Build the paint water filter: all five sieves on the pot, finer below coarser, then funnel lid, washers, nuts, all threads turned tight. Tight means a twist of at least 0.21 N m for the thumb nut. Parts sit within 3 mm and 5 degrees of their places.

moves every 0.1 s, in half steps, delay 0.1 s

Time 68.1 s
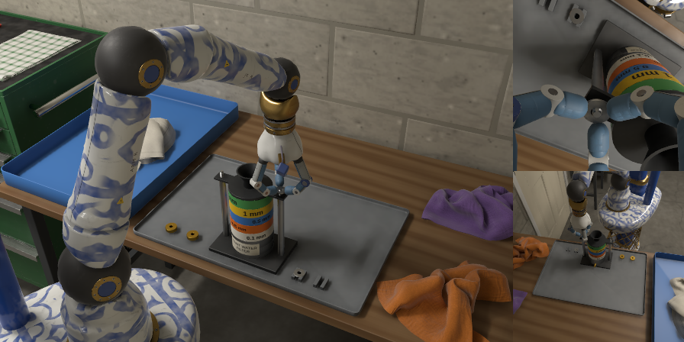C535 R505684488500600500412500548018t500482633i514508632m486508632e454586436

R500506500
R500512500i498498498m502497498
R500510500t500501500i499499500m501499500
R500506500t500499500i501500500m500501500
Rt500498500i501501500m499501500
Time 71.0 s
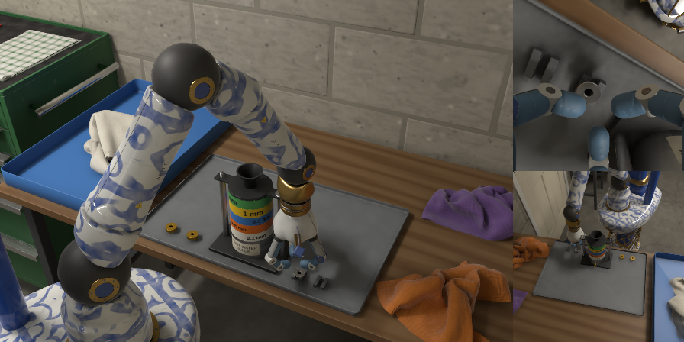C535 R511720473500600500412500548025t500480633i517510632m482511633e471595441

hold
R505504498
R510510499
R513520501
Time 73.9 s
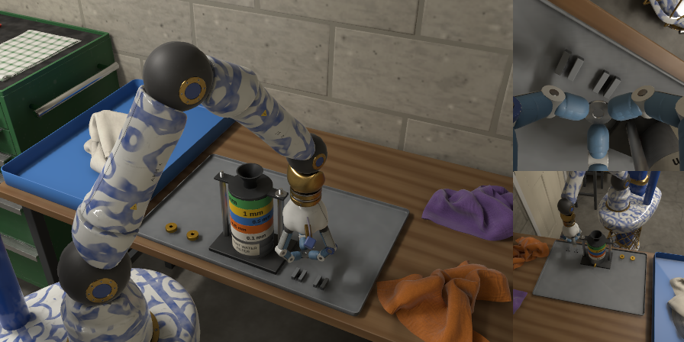C535 R517709470500600500412500548018t500483632i515508632m485508632e467591436

R492392502499524502500
R471398519500538500500
R457410533500546500500
R442424548499550502500
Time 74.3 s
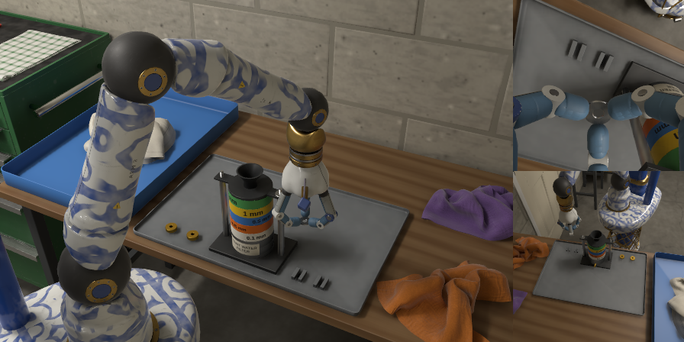C535 R515687471500600500421500562018t500483632i515508632m485508632e455585431

R430442557499550502500
R421456564499550502500
R417468568502550501500
R417474568502550501500
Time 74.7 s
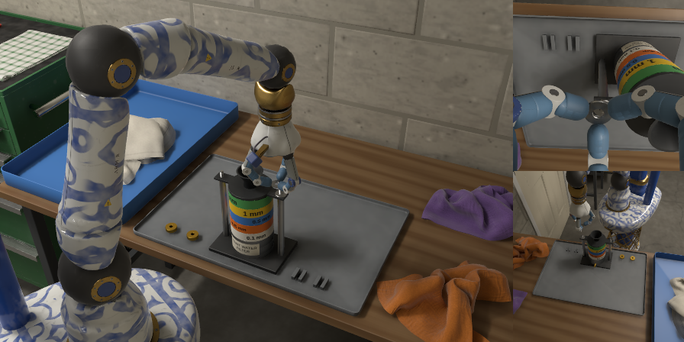C535 R501674482501600499449501586018t500483632i515508632m485508632e445583430

R417476568501550503500
R420478566501546503500
R425486561501542503500
R443510546500530500500
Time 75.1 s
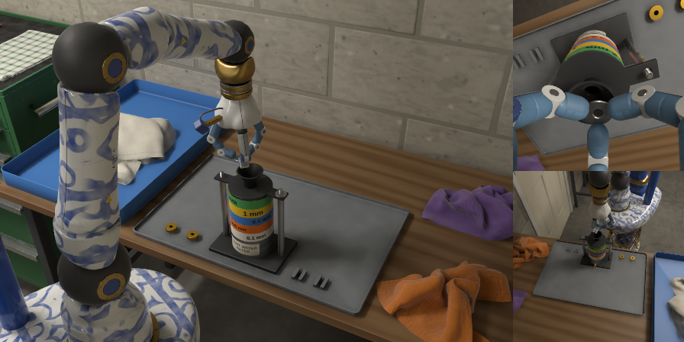C535 R484668497500600499482501598018t500483632i515508632m485508632e441582431

R462534532500518500500
R481542517
R494538506
R500522500502500501500
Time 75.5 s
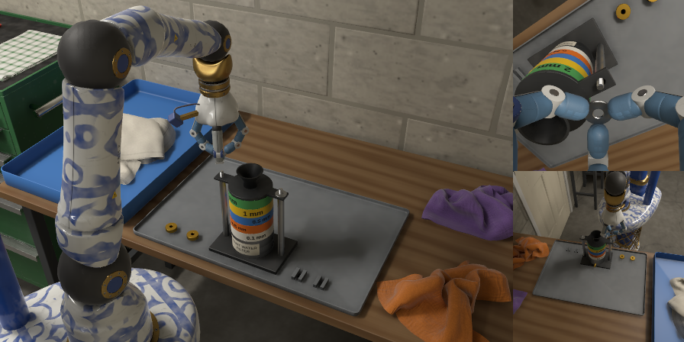C535 R475673504501600499497501600018t500483632i515508632m485508632e442583435

hold
hold
hold
R500512500
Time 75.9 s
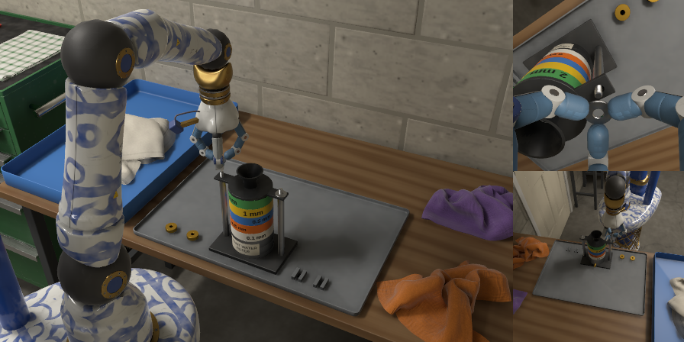C535 R474676504500600499497501600018t500483632i515508632m485508632e443583436

R498522499i497498498
R500524500
R500522500
R500518500
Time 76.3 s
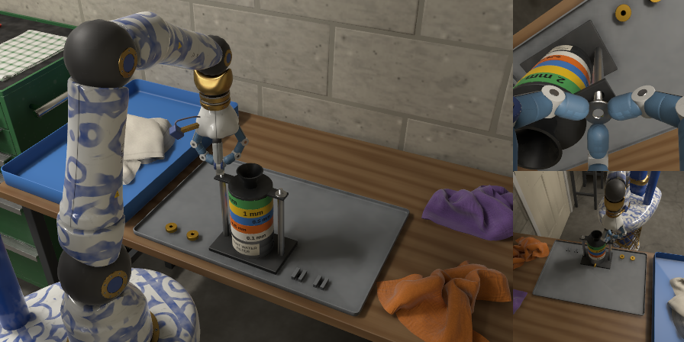C535 R474680504500600499497501600018t500483632i515508632m485508632e444584437

R500514500
R500510500
R500508500
hold
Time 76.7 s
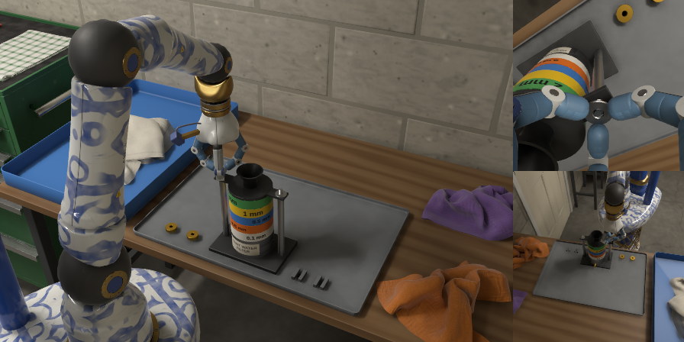C535 R474683504500600499497501600018t500483632i515508632m485508632e445584438

hold
hold
R500506500
R500512500i498498499m502499499
R500510500t500501500i499499500m501500500
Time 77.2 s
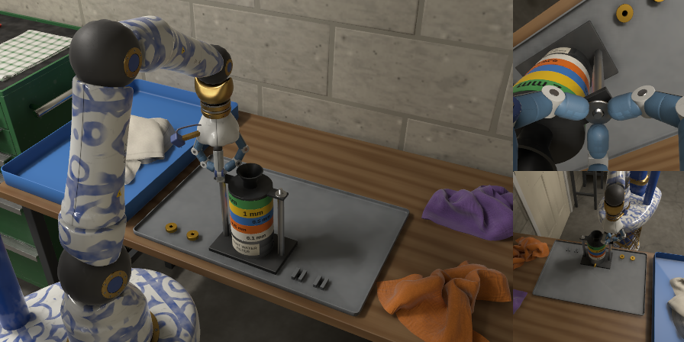C535 R474684504500600499497501600018t500483632i515508632m485508632e445584438

R500506500t500499500i501500500m499500500
Rt500498500i501501500m499501500
R500498500t500497500i502502500m498501500
R500494500t500495500i504503500m496503500
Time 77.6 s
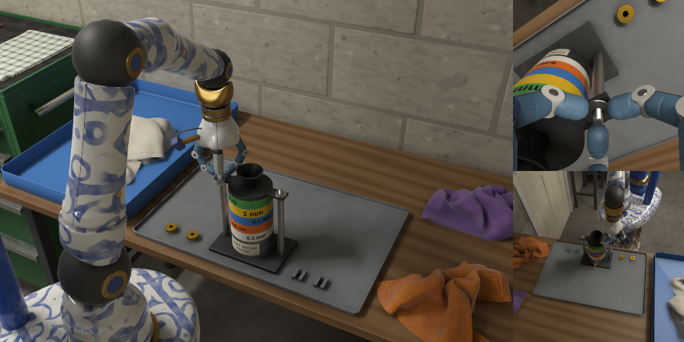C535 R474686504500600499497501600019t500482632i515508632m484509632e445585439

R500488500i504502500
R500476500
R501466498t500499501i502501501m498501501
R501462498
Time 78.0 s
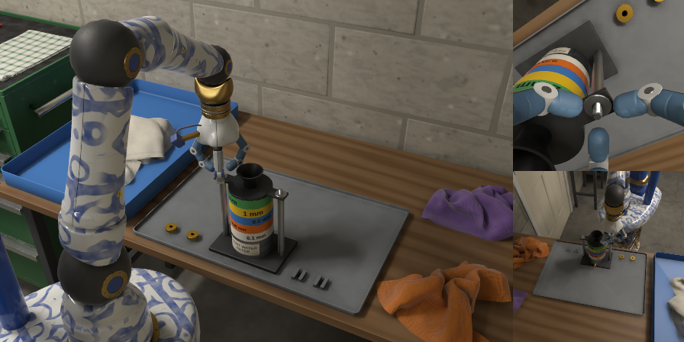C535 R474683504500600499497501600029t500477632i519511632m481511632e445584438

R500464500
R498478499
R500492500
R500498500
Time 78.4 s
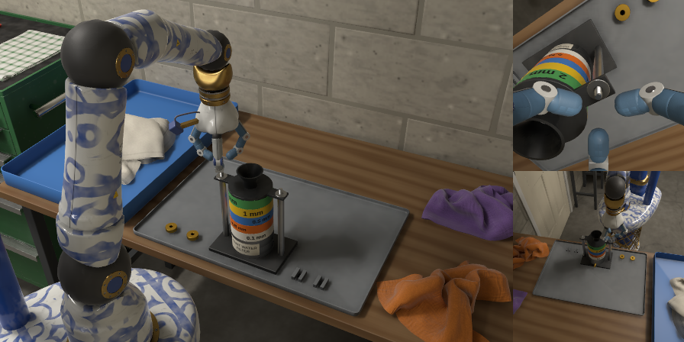C535 R474677504500600500497500600030t500477633i520511633m480512633e443583436

hold
hold
Rt500493506i506504506m494504506
Rt500478513i522513514m478513514
Rt500456515i536521515m464521515
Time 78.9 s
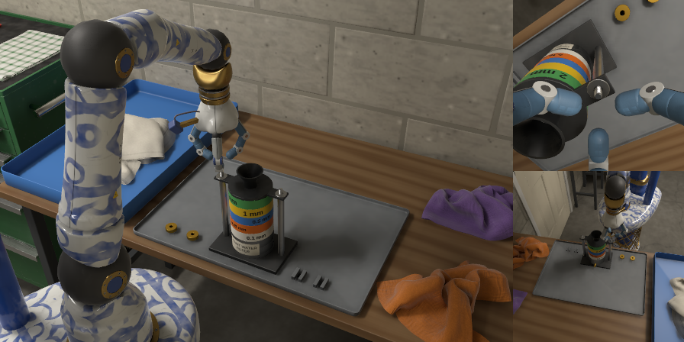C535 R474676504500600499497501600033t500475634i521512634m479512634e443583436

Rt500453507i542524507m458524507
Rt500468501i528516501m472516501
Rt500483497i517510497m484509497
Ri507504498
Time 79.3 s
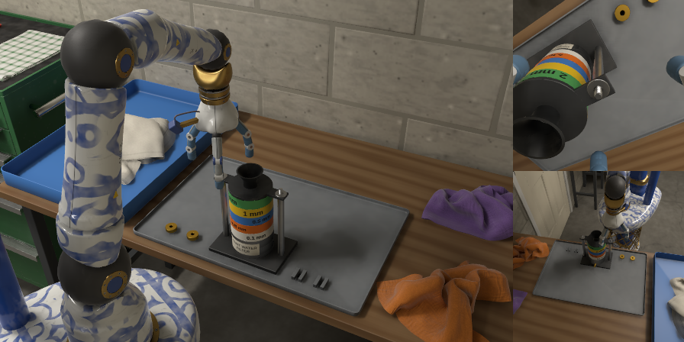C535 R474676504500600499497501600133t500425648i564537648m436537648e443583436

hold
hold
R490500501500496500500t500510500i496498500m504498500
R479500505500490500500t500514500i491495500m509495500
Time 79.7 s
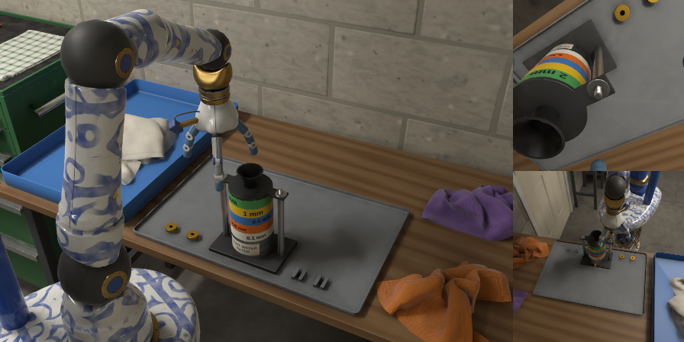C535 R474676504500600499497501600142t500418646i571541647m430540647e443583436

R466500508500478500500i490494500m510494500
R458500509500466500500t500507500i491495500m509494500
R457500508500458500500t500505500i491495500m509494500
R458502509500454500500t500505500i491495500m510494500
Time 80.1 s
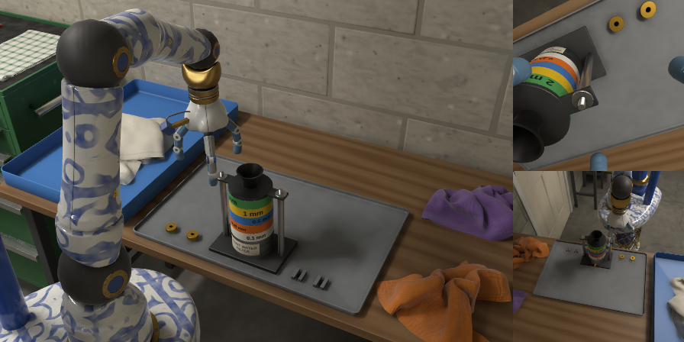C535 R468676506500600499482501598120t500433647i560535647m441534647e441583435

R461506508499452502500t500505500i491495500m510495500
R464508507499452502500t500506500i491495500m510495500
R466508508500452500500t500507500i491494500m510495500
R467510507502454501500t500508500i490494500m510494500
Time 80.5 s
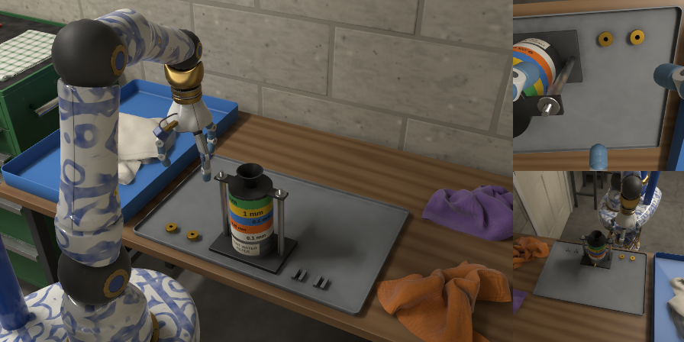C535 R460678508500600499449501586099t500440647i549529647m452528647e440583436

R467514507502454501500t500508500i490494500m510494500
R469516506500452500500t500508500i490494500m510494500
R471518507500452500500t500508500i489494500m511494500
R474522506500454500500t500509500i489494500m511494500
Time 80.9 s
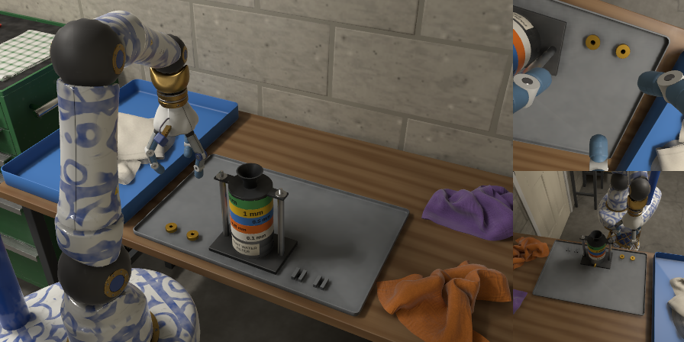C535 R452680509500600500422500563074t500450647i538522647m464521647e439583437

R474524506500454500500t500512500i489494500m510494500
R477526505500454500500t500512500i495497500m505497500
R479528505500452500500t500513500i495497500m504498500
R482530504500452500500t500504499i497498499m503498499
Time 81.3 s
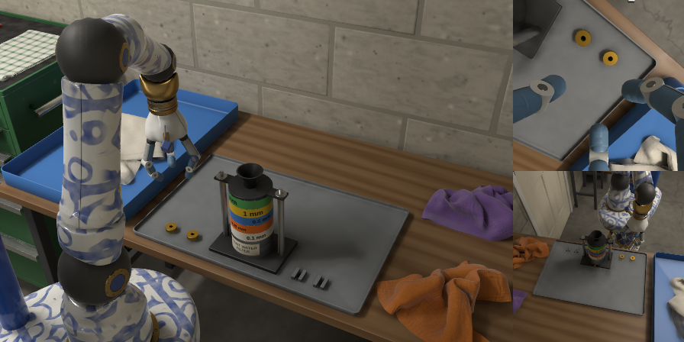C535 R447686510500600499405501532047t500463647i526515647m476514647e440584439

R485532503499454502500t500503499i492495498m507496498
R487534502500454500500t500503500i498499500m500499500
R489534503502452501500t500504500
R490534501500452500500t500504501
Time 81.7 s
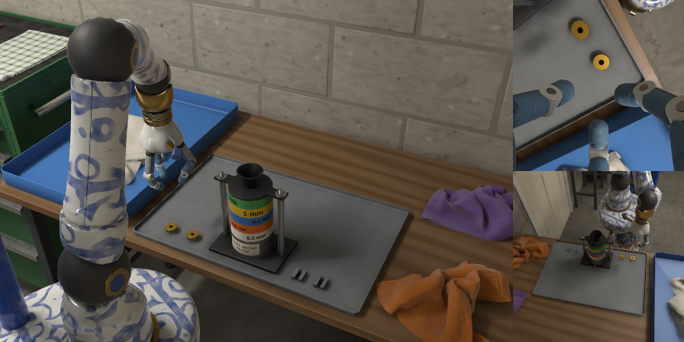C535 R443693511500600499400500497035t500470646i520512646m480512646e443585443

R495534502500452500500t500502499i498499499m502499499
R496536503500452500500t500502500i501500500m500501500
R497536501500454500500e510510519
R498536499502454501500
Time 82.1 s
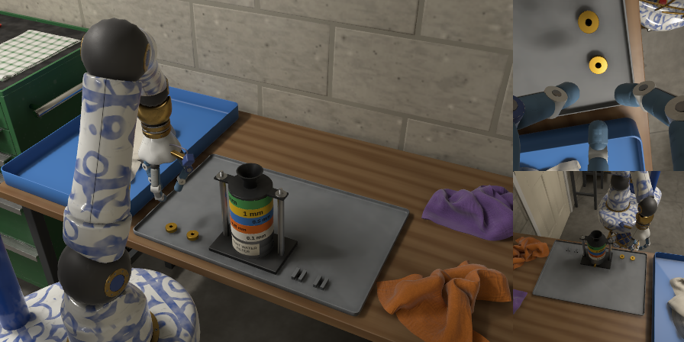C535 R442700512500600499407500462034t500473646i521512646m479512646e447588448

R498536499500452500500i501501500
R500538500500454500500
R502544501500454500500
R502546501500458500500
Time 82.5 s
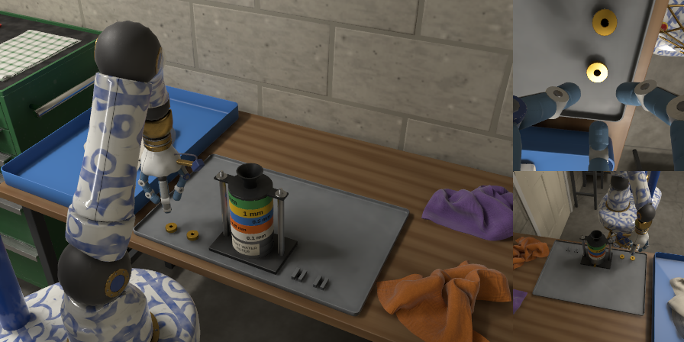C535 R441708512500600499426499433035t500474646i522513647m478513647e450591452

R500544500501470498500
R500536500503482499500
R501528498
R501520498500498500500
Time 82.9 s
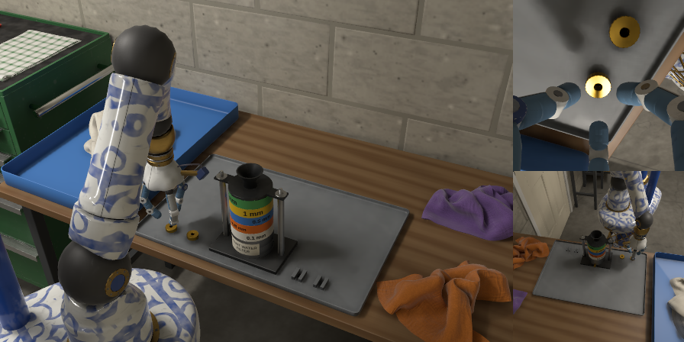C535 R441717512500600499444500417035t500474646i523513647m478513647e454595458

R500510500
hold
hold
R498508499
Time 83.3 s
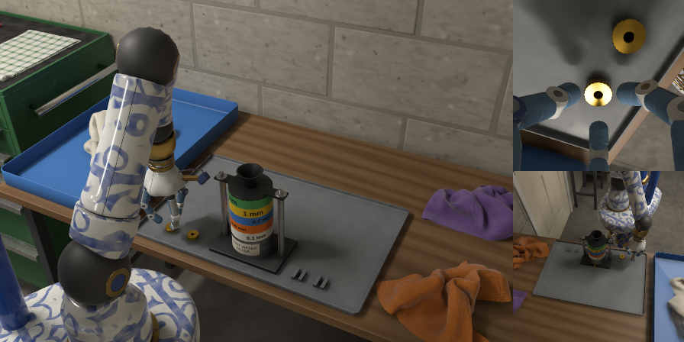C535 R442720512500600499445500417035t500474646i523513647m478513647e454596460

R497516501
R500518500
R500516500
R500512500
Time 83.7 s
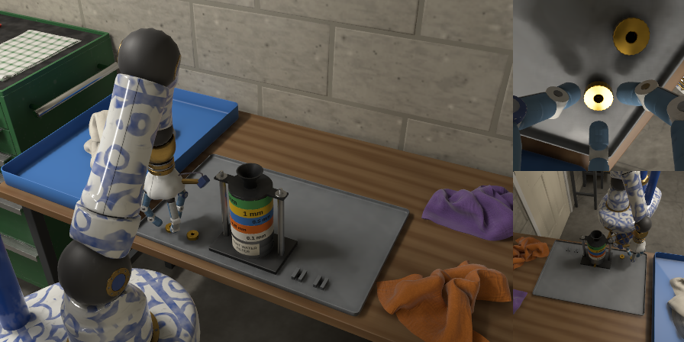C535 R441723512500600499445499417035t500474646i523513647m478513647e455597462

R500510500t500503500i498499500m502498500
R500508500t500505500i496498500m504497500
R500506500t500505500
Rt500505500i496497500m504498500
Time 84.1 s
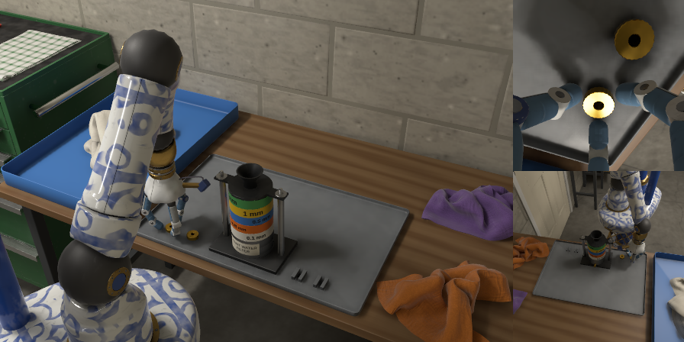C535 R441725512500600499445499417031t500477647i521512647m480512647e455598463

Rt500502500i496497500m504498500
Rt500499500i500499500m504498500
Rt500502499i498499499m502499499
R501498498t500507498i493497497m506497497
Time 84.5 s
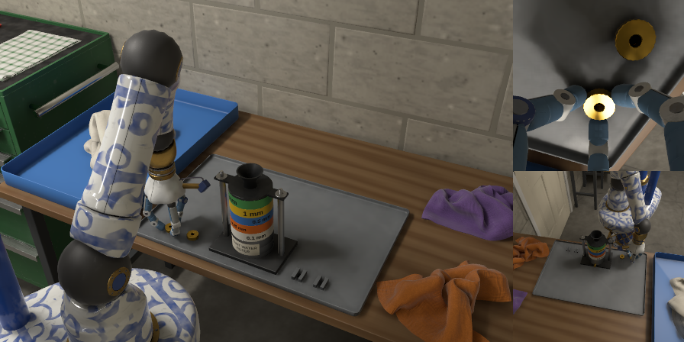C535 R441725512500600499445499417025t500479647i519510647m483510647e455599464

R501486498t500508497i491496496m507496496
R500470500i491495496
R498444499
R501420498500502500500
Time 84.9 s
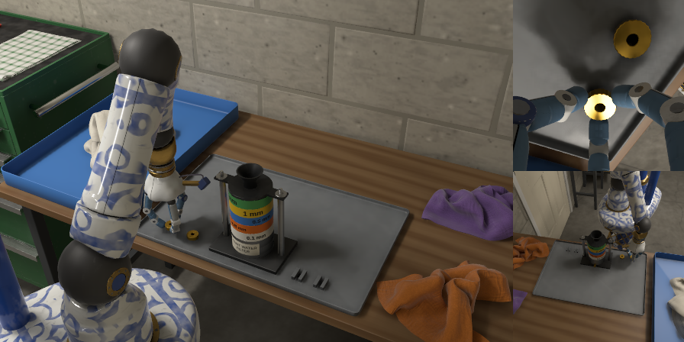C535 R441722512500600499445500417023t500481646i518511647m484510646e454597462

R515404494499504502500m507495496
R531398494499506502500t500507497i490494495m508494495
R550400491500508500500t500508497i489494495m509494495
R565404486500508500500
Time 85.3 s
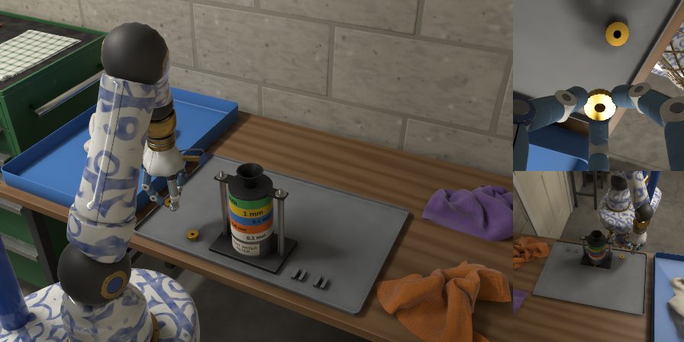C535 R445704511500600500442500418023t500481646i518510646m484509646e451589448

R572408485499506502500
R574412486497506501500i489493495
R577412485498506499500
R575416484500506500500
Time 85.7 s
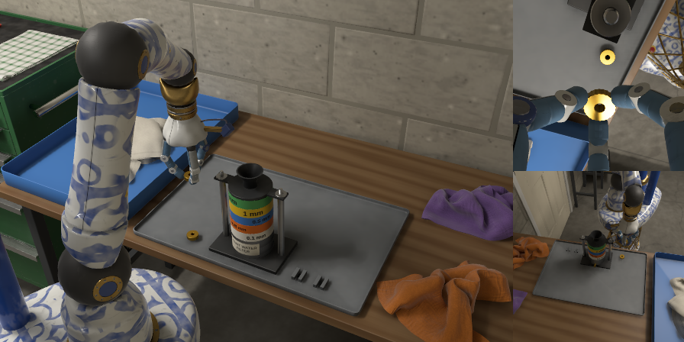C535 R459684508500600500438500421022t500481646i518510646m484509646e447585437

R567432487500504500500
R554454489
R535484494498502499500
R517508498
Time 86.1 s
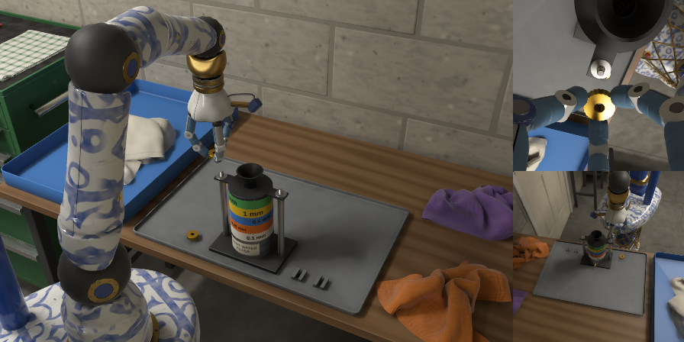C535 R473670505500600500436500423022t500481646i518510646m484509646e445583432

R507512499
hold
hold
R500500500
